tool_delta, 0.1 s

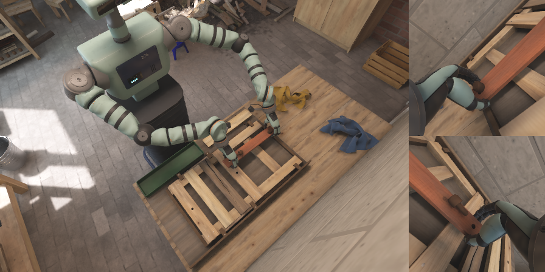R 46 972 406, -7 100 -5, 62 1 -79, 39, tips 13 14 104, 20 66 105, 5 66 105. L 255 991 569, -7 100 -5, -61 0 79, 39, tips 13 -13 105, 20 -65 105, 5 -65 105. Base. Camera 1085, -6 87 49, 100 7 0

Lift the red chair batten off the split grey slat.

R509501512500500500485t501514497i499492499m500493498 L492501514500500500486t501485498i499508499m500507498 B500500500
